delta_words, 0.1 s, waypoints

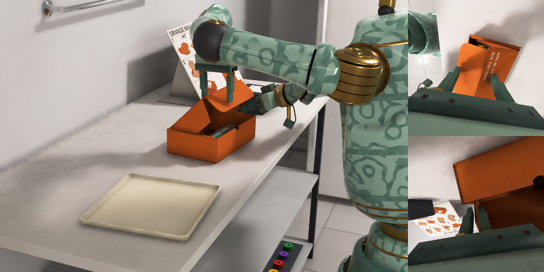R 134 535 1723, -76 43 49, -55 -4 -83, 12. L 42 461 1595, 4 100 -2, -86 5 50, 70. Base. Camera 632, 0 34 94, 100 -1 0

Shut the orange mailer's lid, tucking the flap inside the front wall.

R right 25 up 2 near 14 tipaway 0 open 1 L down 2 tipaway 0 close 1 B500501500
